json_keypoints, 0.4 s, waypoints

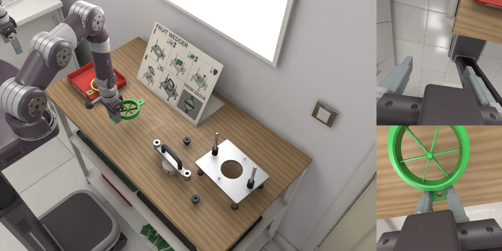R 372 -103 985, 1 1 -100, -2 -100 -1, 29. L 239 399 1154, 0 1 -100, 0 -100 -1, 94. Base. Camera -91 -1000 2129, 44 44 -78, 71 -70 0
{"right": {"points": [370.7, -103.3, 1105.1, 372.1, -78.0, 985.3, 371.1, -127.2, 985.0]}, "left": {"points": [238.2, 398.3, 1274.5, 238.6, 342.1, 1154.1, 238.7, 456.1, 1154.9]}, "base": [0.0, 0.0, 0.000]}

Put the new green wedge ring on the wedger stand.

{"right": {"points": [441.8, -172.9, 1215.6, 442.4, -162.6, 1095.6, 441.2, -183.7, 1095.6]}, "left": {"points": [238.6, 397.6, 1274.7, 239.0, 341.6, 1154.2, 239.1, 455.6, 1155.1]}, "base": [-0.1, 0.1, 0.000]}
